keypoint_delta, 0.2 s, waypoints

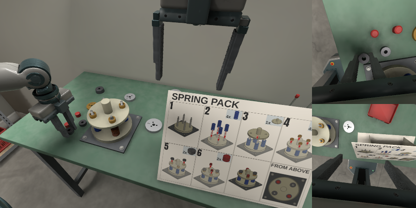R 75 183 297, 0 100 0, 96 0 -29, 128. L -348 478 379, 0 100 -1, 31 1 95, 31. Base. Head 17 41. Camera 522, 0 66 75, 100 0 0

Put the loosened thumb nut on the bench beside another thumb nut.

R500500500 L500523500492499471511500530 B500500500
